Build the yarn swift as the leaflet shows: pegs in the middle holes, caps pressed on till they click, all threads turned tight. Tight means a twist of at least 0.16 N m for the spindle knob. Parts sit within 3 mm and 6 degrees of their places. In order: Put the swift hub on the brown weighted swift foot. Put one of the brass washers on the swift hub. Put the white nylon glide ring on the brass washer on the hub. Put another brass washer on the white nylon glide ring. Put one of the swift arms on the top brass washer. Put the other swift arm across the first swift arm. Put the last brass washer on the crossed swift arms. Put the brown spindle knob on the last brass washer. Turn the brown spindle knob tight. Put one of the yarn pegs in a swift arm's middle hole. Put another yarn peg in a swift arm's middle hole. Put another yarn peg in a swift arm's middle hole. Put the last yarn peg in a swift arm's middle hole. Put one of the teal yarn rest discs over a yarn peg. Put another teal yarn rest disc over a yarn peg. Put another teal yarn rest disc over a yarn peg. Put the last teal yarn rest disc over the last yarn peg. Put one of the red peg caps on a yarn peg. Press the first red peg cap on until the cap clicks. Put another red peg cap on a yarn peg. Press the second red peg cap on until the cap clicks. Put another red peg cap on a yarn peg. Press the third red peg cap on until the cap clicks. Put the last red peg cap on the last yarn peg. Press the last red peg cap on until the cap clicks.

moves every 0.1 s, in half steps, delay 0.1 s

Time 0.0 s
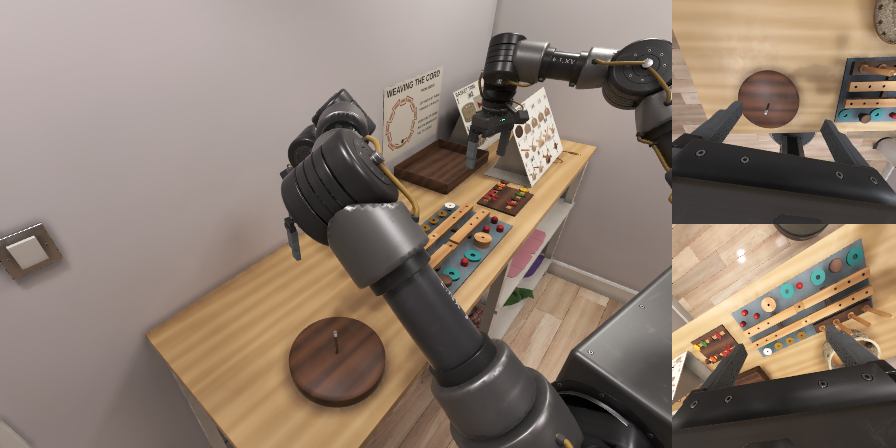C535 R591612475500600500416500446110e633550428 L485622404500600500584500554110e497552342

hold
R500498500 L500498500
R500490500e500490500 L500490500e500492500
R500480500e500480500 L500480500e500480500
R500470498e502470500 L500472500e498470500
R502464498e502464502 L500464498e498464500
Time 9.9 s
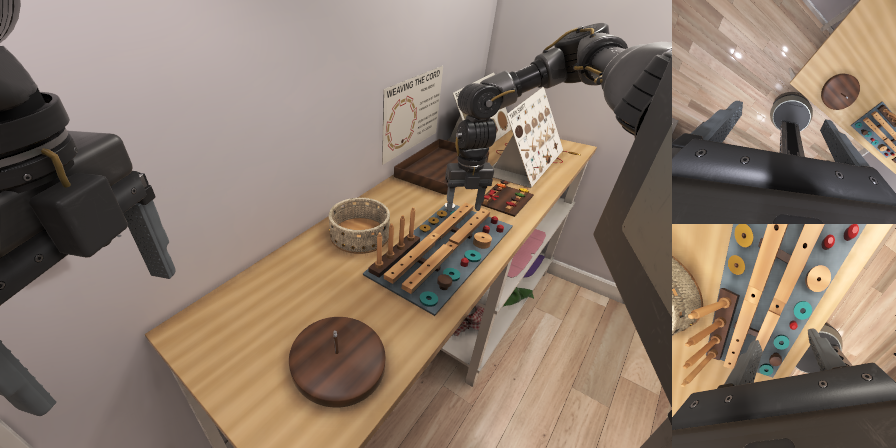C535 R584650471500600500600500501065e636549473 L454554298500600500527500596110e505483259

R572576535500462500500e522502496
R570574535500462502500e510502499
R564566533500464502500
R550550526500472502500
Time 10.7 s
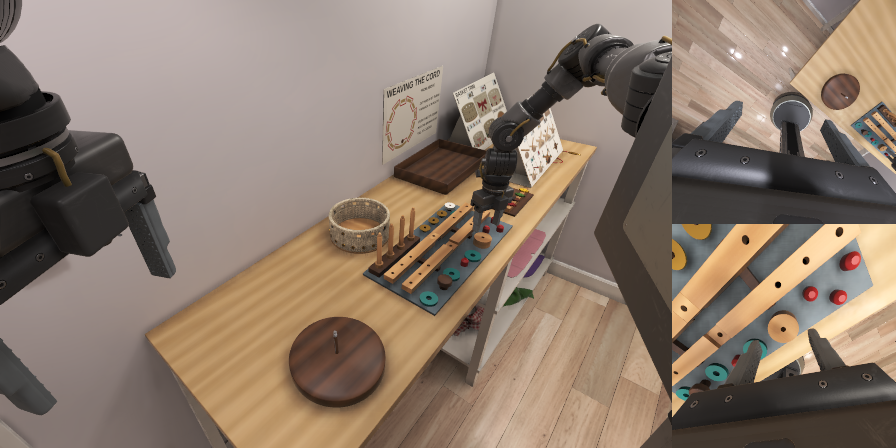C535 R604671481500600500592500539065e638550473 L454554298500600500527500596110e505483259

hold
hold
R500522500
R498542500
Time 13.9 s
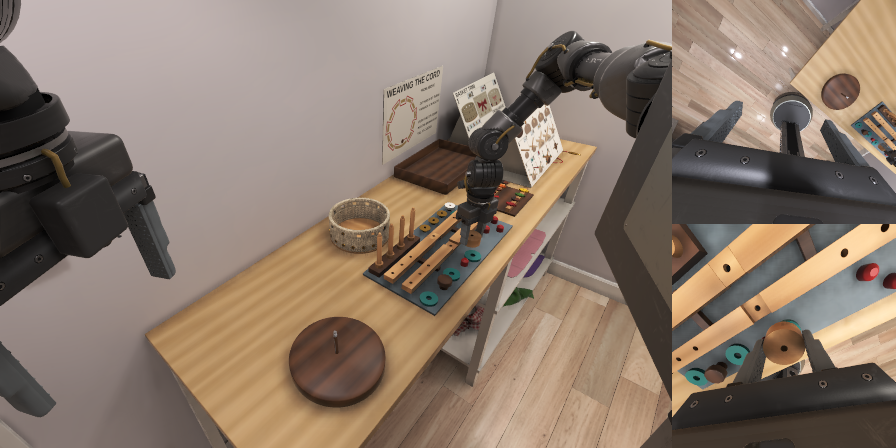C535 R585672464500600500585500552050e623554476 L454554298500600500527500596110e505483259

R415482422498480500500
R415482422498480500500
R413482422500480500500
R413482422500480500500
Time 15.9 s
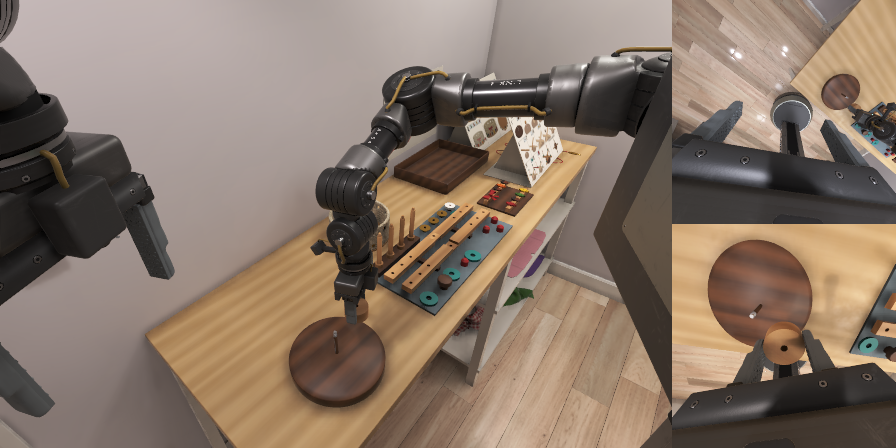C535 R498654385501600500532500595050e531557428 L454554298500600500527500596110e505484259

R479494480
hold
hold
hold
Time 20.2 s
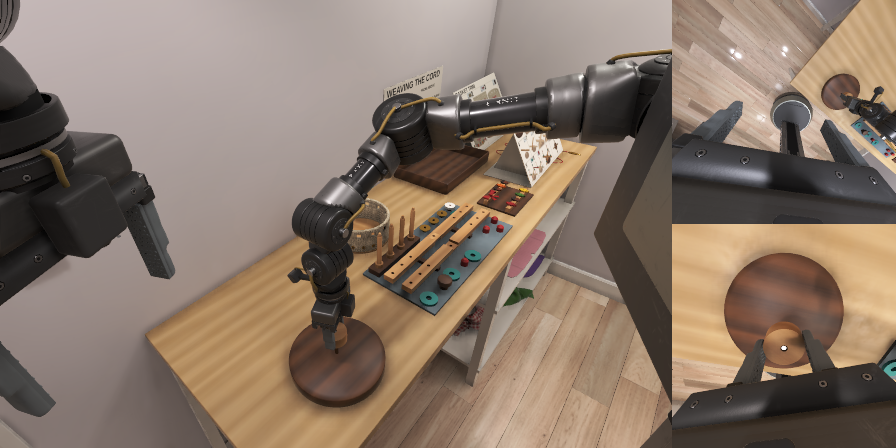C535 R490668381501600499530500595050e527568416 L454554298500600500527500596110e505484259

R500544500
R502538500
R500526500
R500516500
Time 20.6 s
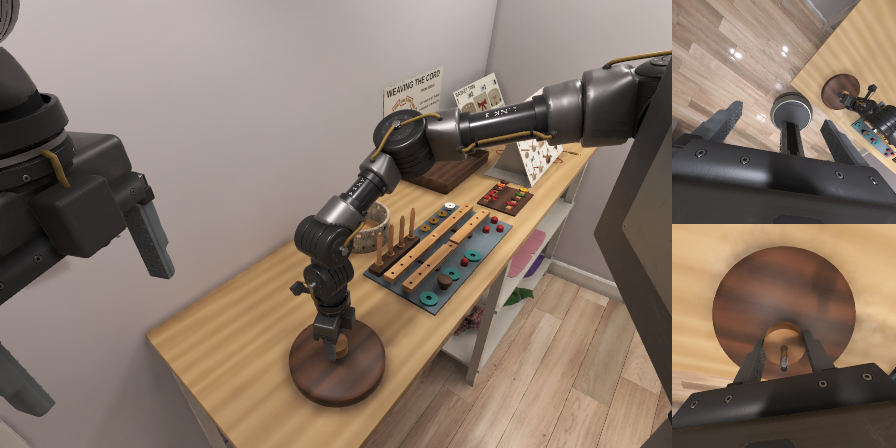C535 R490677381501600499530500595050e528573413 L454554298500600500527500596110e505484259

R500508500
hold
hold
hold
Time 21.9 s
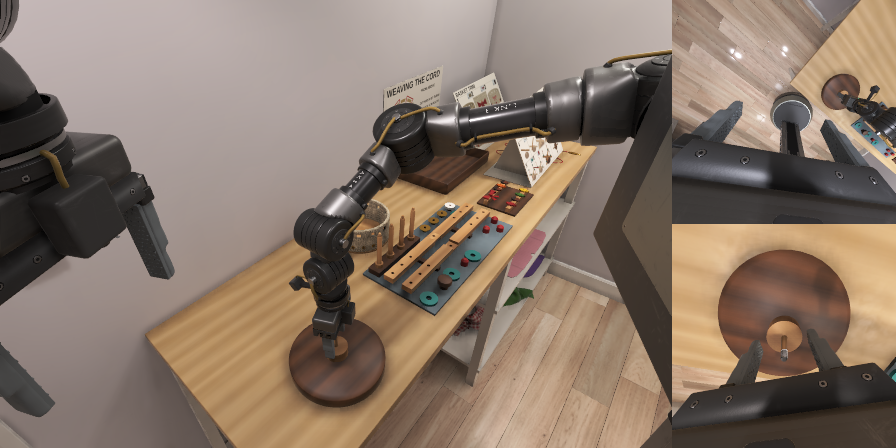C535 R489666381500600499530500595062e527565417 L454554298500600500527500596110e505484259

R554418508
R580450526500498498500
R590476553500496498500
R587498574
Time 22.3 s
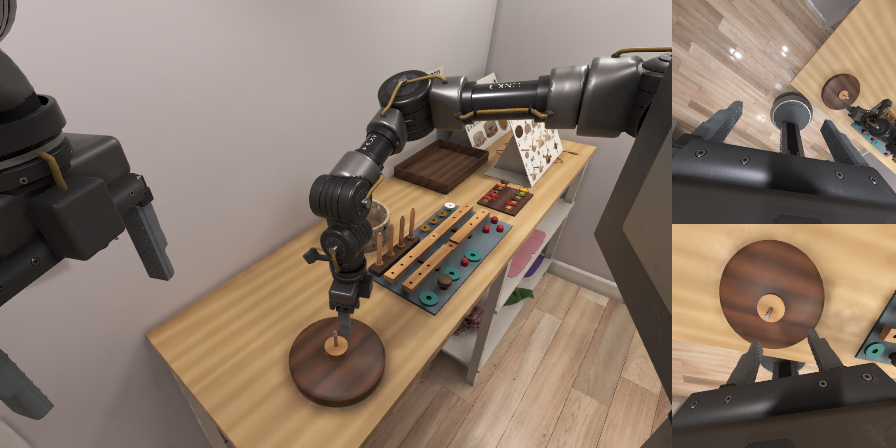C535 R503654386500600500528500596062e532557431 L454554298500600500527500596110e505484259

R580510590500496498500
R573516594500496498500
R569518593500494500500
R569516593e581498576
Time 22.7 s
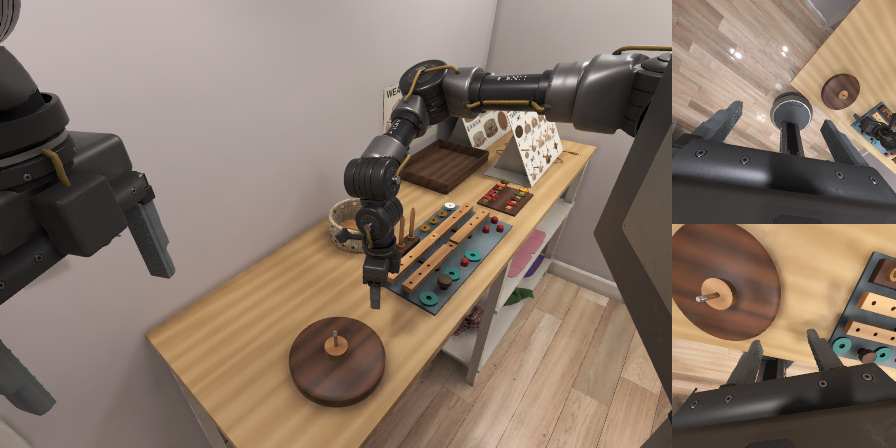C535 R518657405500600500526500597062e547558449 L454554298500600500527500596110e505484259

R571516597500496500500e587496572
R569516597500496500500e589494567
R567518595500494498500
R563516597
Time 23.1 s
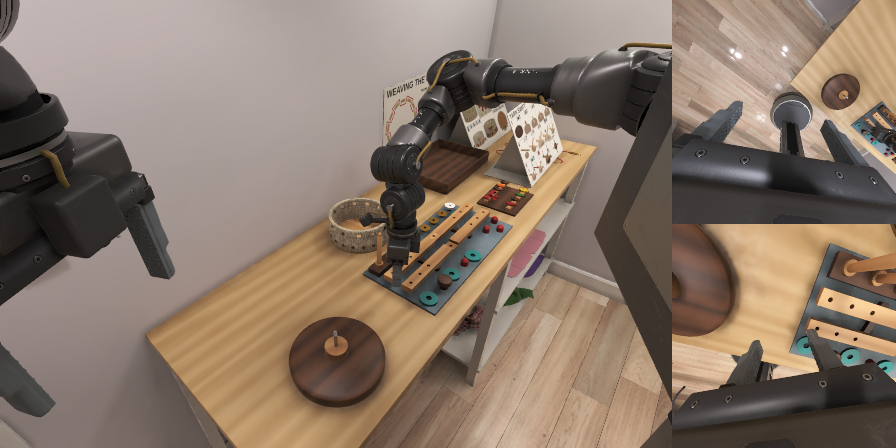C535 R532660424500600500522500597062e565557463 L454554298500600500527500596110e505483259

R563516601500496500500
R559514601500496502500
R559514601500496500500
R555514602500496500500
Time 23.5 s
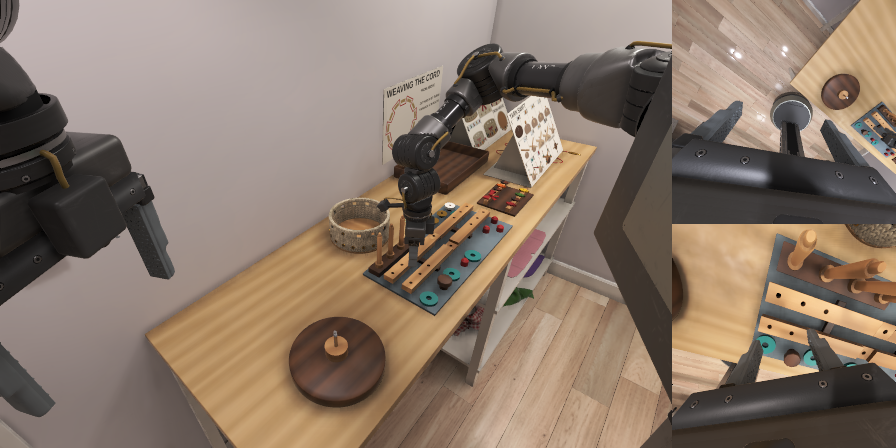C535 R544663445500600500519500598062e584556472 L454554298500600500527500596110e504483259

R553514604500496500500e571490519
R551514606500496500500
R545514605500496500500
R542514609500496500500
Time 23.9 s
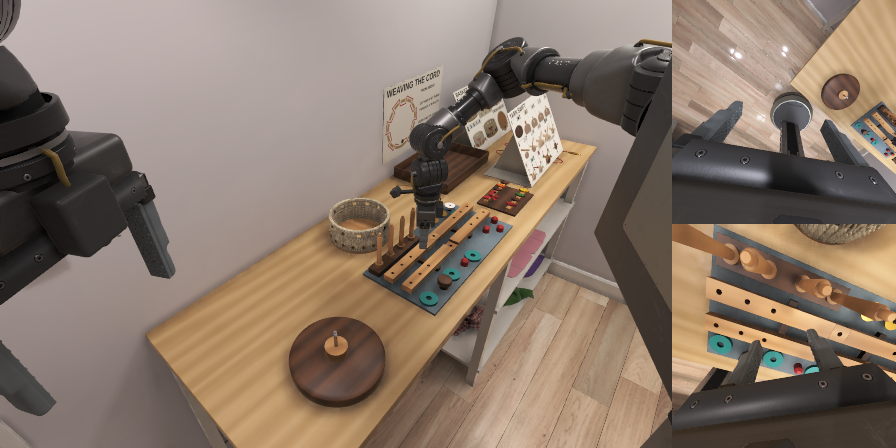C535 R554667467501600499516501599062e598555475 L454554298500600500527500596110e504483259

R538512611502496500500
R534512611502496500500
R526512610502496500500
R519510596
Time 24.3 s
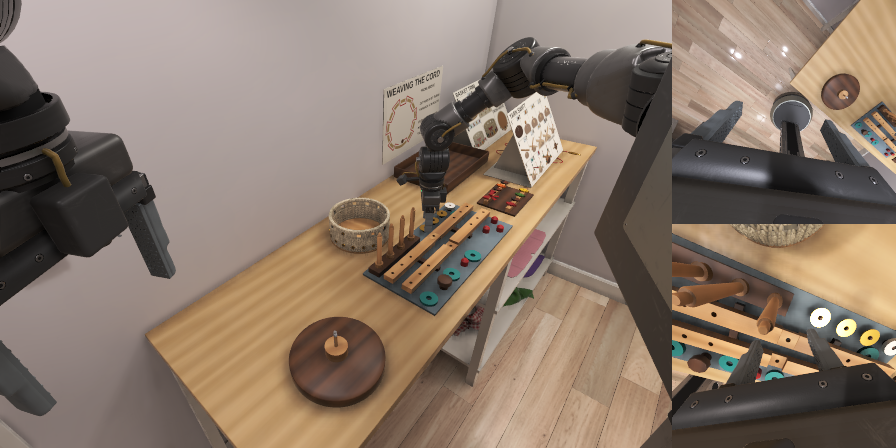C535 R561669490501600500514500599062e602556475 L455554298500600500527500596110e504483259

R511506573500498500500
R505502544
hold
hold
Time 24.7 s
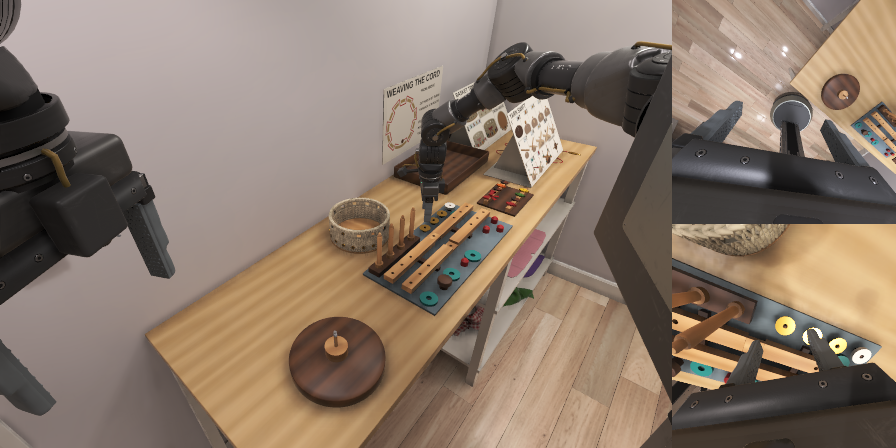C535 R563670501501600499513501599062e600558475 L454554298500600500527500596110e504483259

hold
R500500500
R500504500502500500486
R500522500500496500500
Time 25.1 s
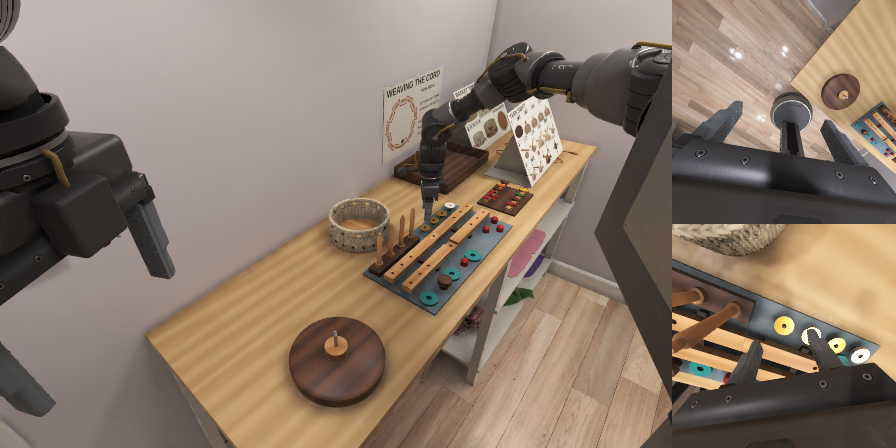C535 R563670500501600500513500599062e600558475 L454554298500600500527500596110e504483259

R500542498500494500500
R500554498500494500500
R500554500
R500544500
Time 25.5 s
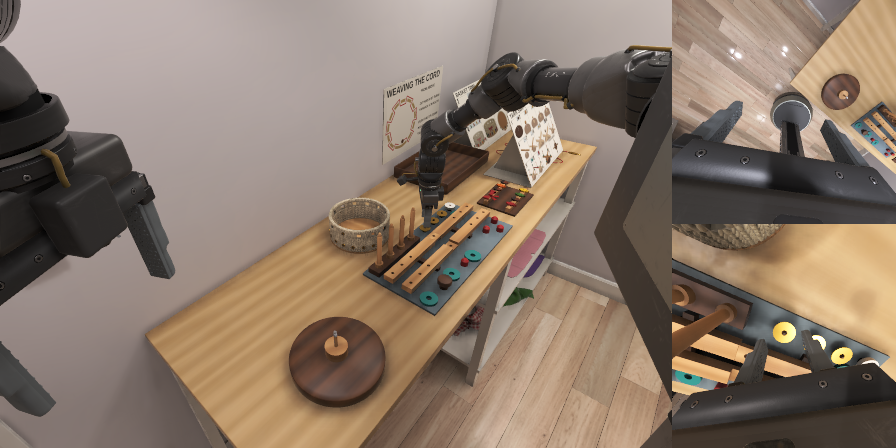C535 R563680500501600500509500600048e595564473 L454554298500600500527500596110e505483259

R500528500
R500512498
hold
hold
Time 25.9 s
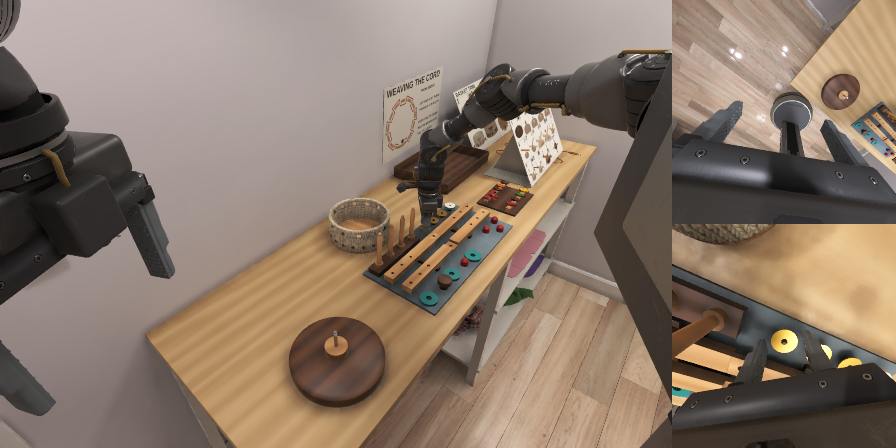C535 R563684500501600500509500600048e594567472 L454554298500600500527500596110e504483259

R500500500
hold
R500500500500500500460
R502500500500500500460
R502500500500500500460
R500500500500500500465
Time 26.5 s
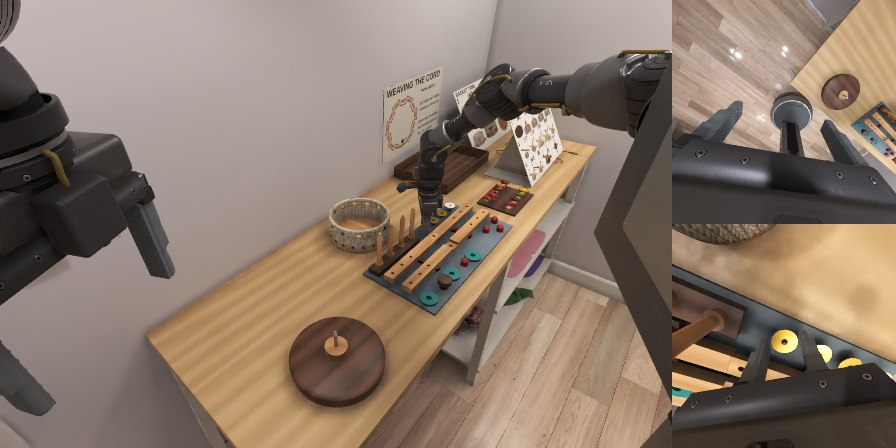C535 R563684500500600500509500600035e594567472 L454554298500600500527500596110e504483259

hold
hold
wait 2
R500480498
R500456498
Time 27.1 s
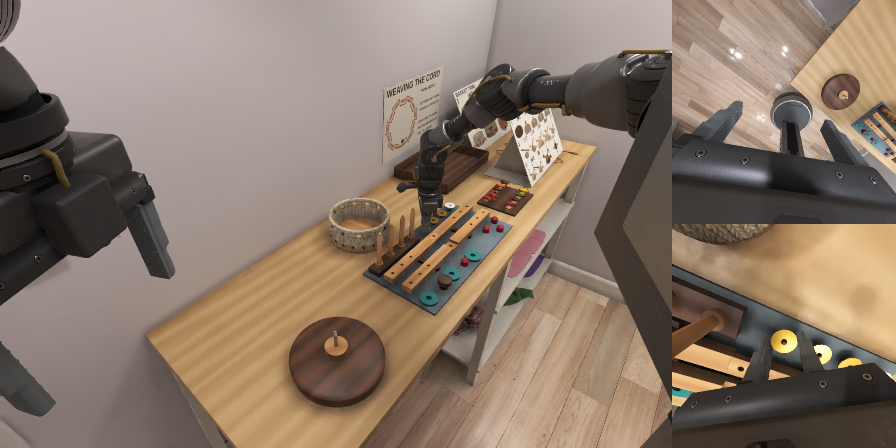C535 R563684500501600500509500600034e594566472 L454554298500600500527500596110e504483259

R501428490
R498416474
R494426443
R486448413
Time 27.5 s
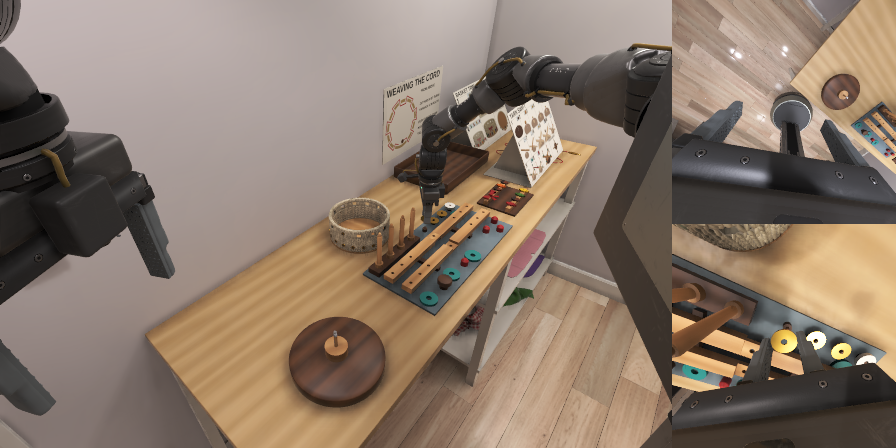C535 R562670497500600500509500600034e603556475 L454554298500600500527500596110e504483259

R480472394
R468484387
R460490387
R454492390
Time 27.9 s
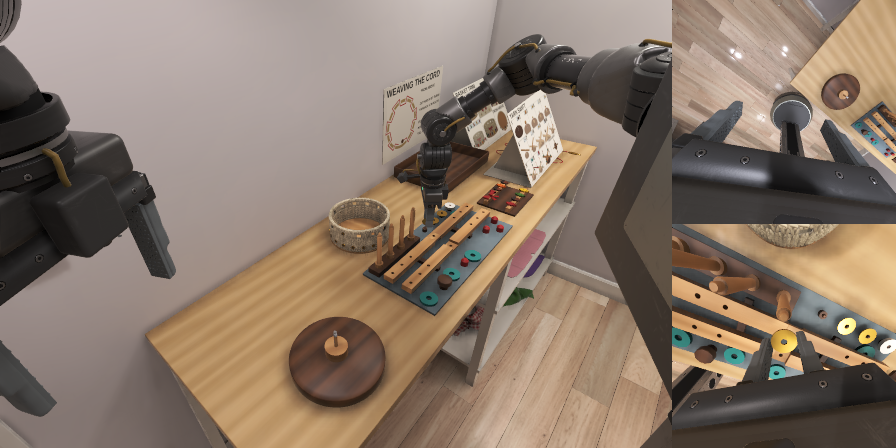C535 R558664475500600500509500600034e603554476 L454554298500600500527500596110e505483259

R448492392e438502492
R443492396500502500500e425504487
R439490399e419504482
R437490399
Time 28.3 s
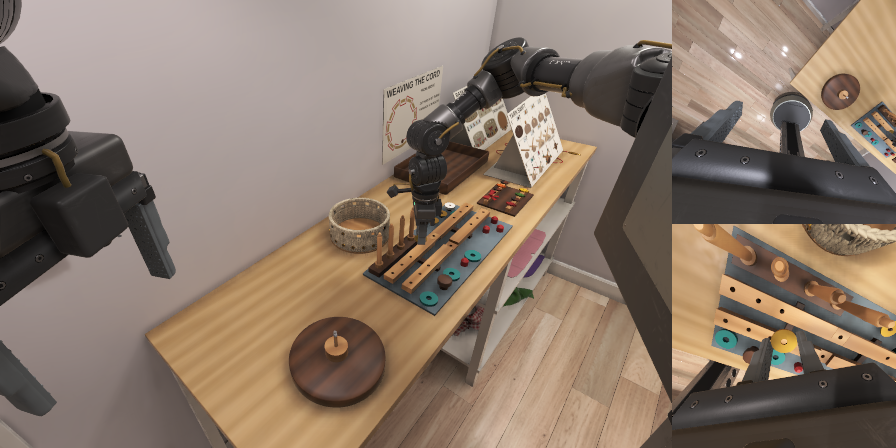C535 R547662454500600500510500599034e589555473 L454554298500600500527500596110e505483259

R435490401498500500500
R431492401
R431492403
R429490405500502500500
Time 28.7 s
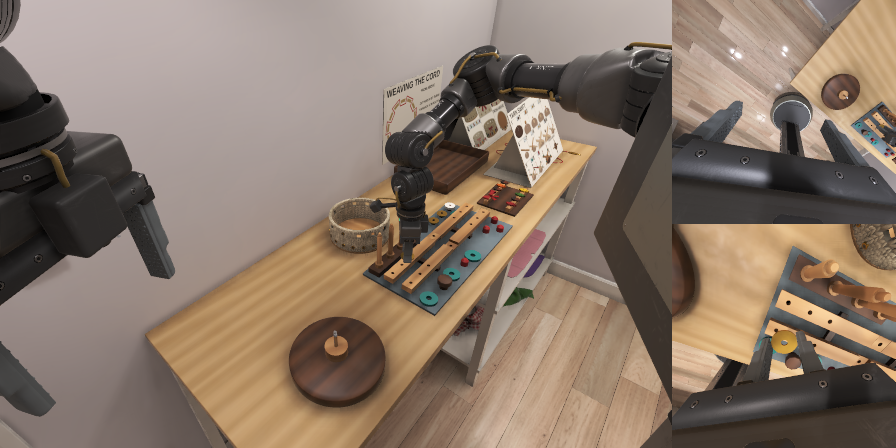C535 R533660433500600500510500599034e570558465 L454554298500600500527500596110e505483259

R429490407e404504441
R426490408e406500435
R426490408e411502429
R424488408e415502424
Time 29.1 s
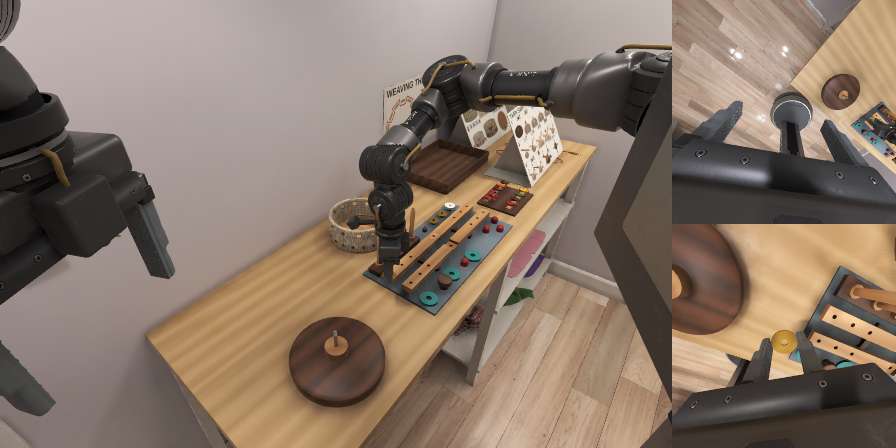C535 R519658414501600500511500599034e551559452 L454554298500600500527500596110e505483259

R426488410e422502420
R424488410500502500500e426502414
R426490410e430498411
R430492417e440498413
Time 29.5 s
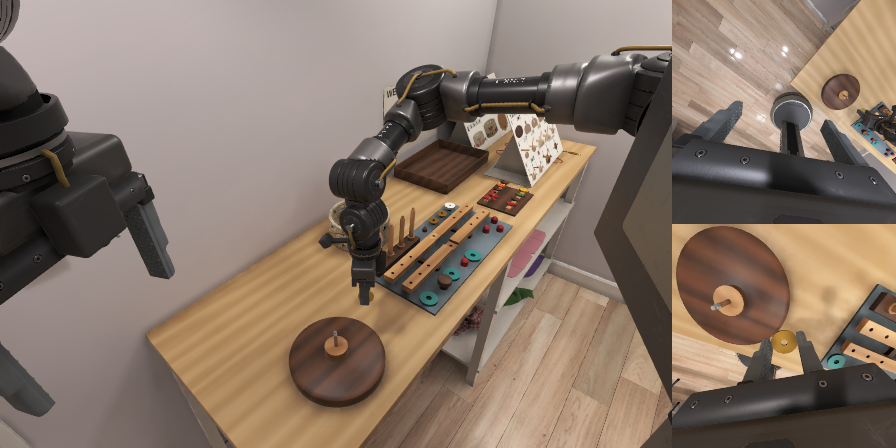C535 R503656395501600500512500599034e535559434 L454554298500600500527500596110e505483259

R445492434
R461494453
R482496477
hold
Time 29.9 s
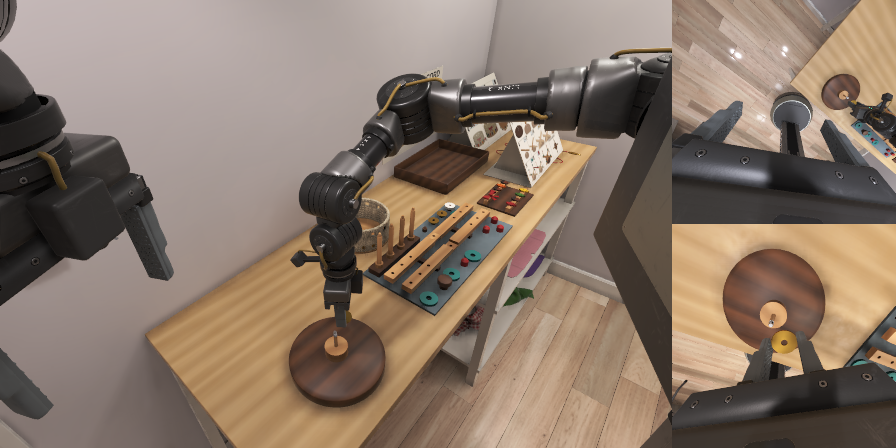C535 R493655383501600500512500599034e528559423 L454554298500600500527500596110e505484259

hold
hold
hold
hold
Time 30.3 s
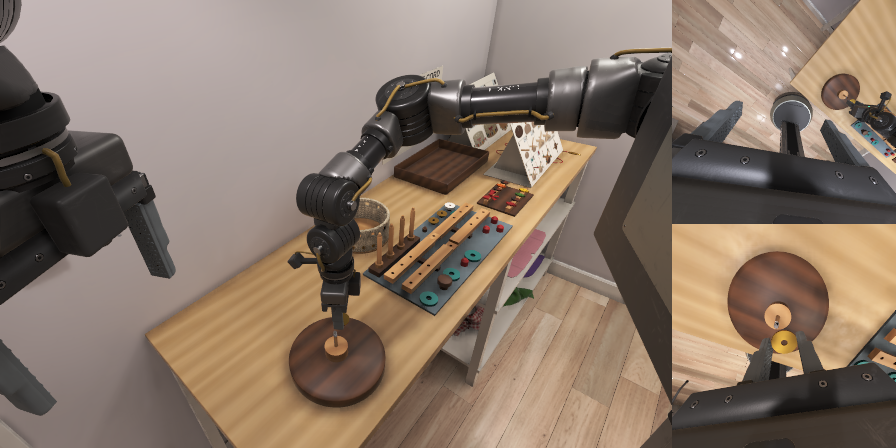C535 R493655383501600500512500599034e529559423 L454554298500600500527500596110e505484259

R492510495
R486518493
R485522491
R484518493
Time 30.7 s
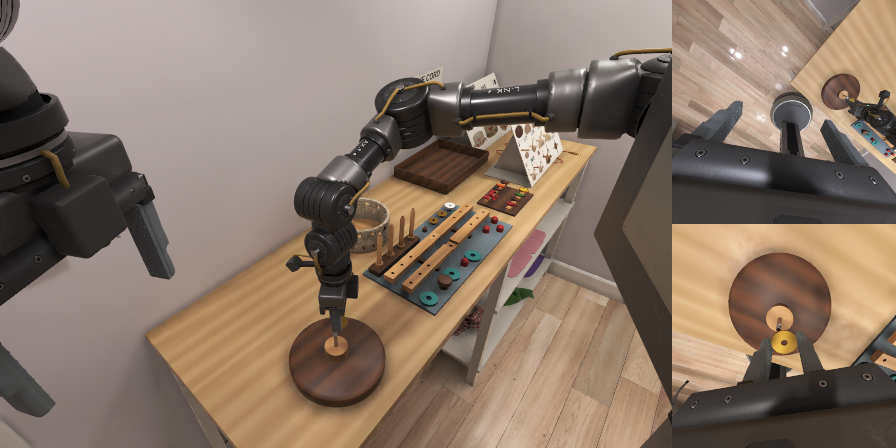C535 R491657382501600499512500599034e528561420 L454554298500600500527500596110e505484259

R490516495
R496514498
R500514500
R502512500
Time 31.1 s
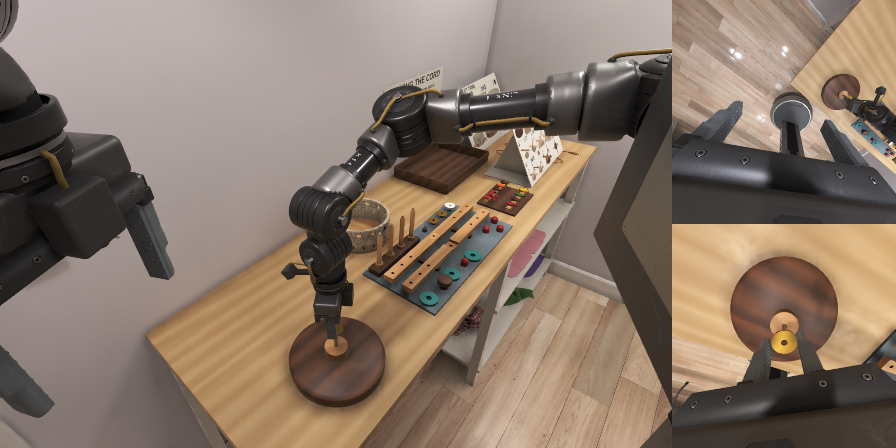C535 R489661381501600500512500599034e527563418 L454554298500600500527500596110e505484259

R500510500
R500510500
R500512500
R500514500
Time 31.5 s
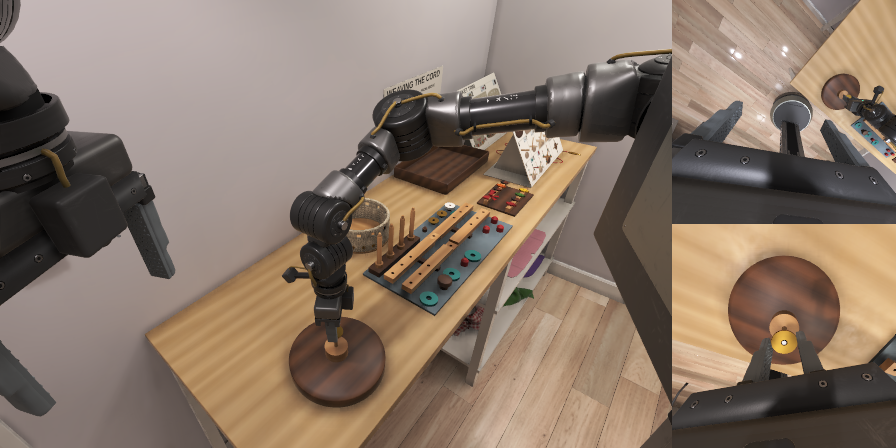C535 R489663381501600500512500599034e527564418 L454554298500600500527500596110e505484259

R500514500
R502514500
hold
hold
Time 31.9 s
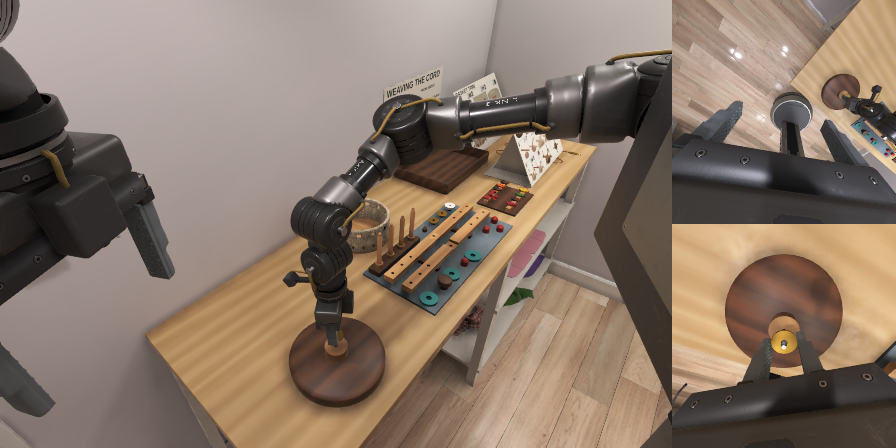C535 R489666381501600500512500599034e527566417 L454554298500600500527500596110e505484259

hold
R500514500
R500528500
R500534500
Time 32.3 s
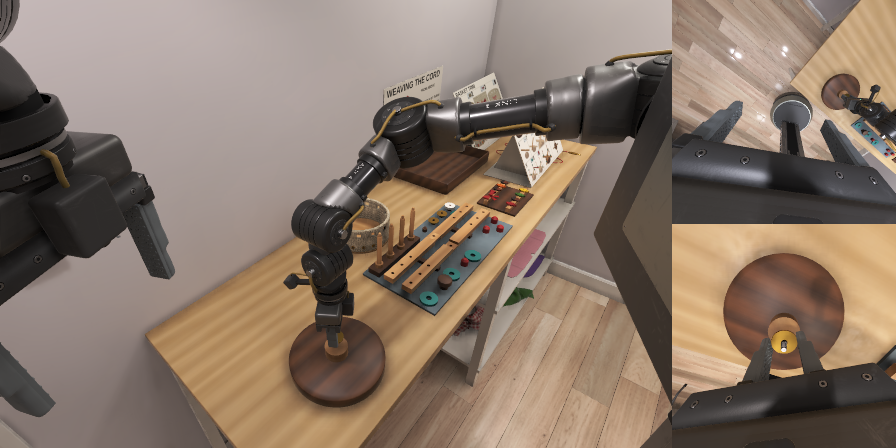C535 R489669381501600500512500599034e527568416 L454554298500600500527500596110e505484259

R500528500
R500522500
R500514500
R502508500
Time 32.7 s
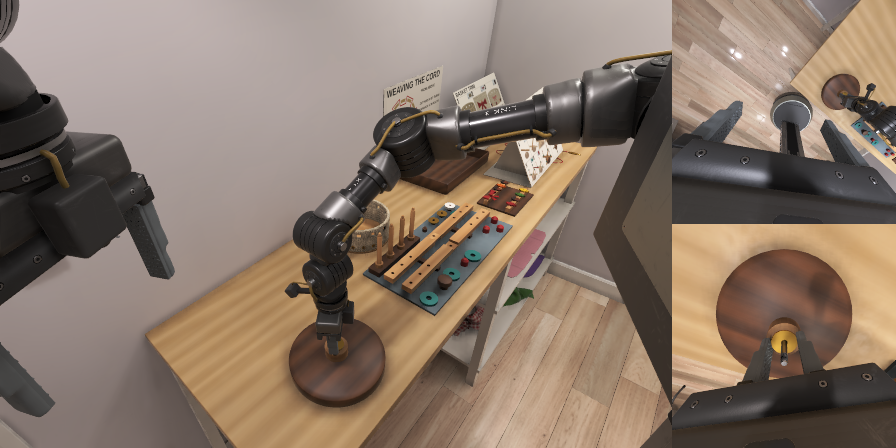C535 R489674381501600500512500599034e528571415 L454554298500600500527500596110e505484259

hold
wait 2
R500500500500500500515
hold
hold
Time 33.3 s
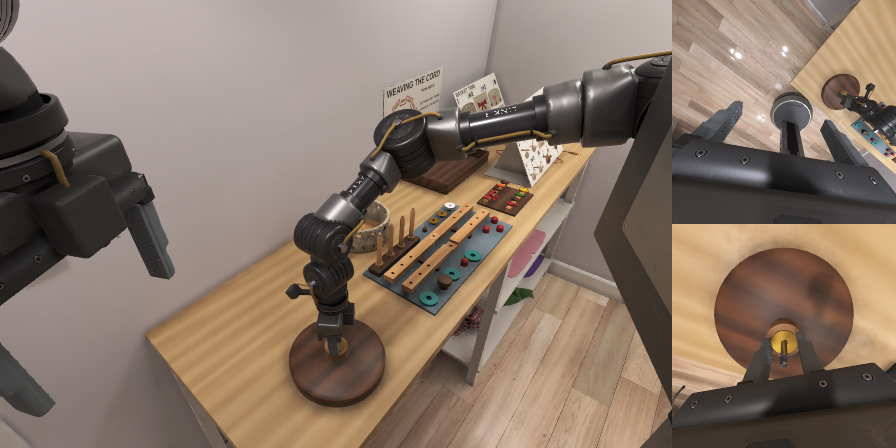C535 R489674381501600500512500599035e528572415 L454554298500600500527500596110e505484259

hold
R500496500
R500476500
R500450500
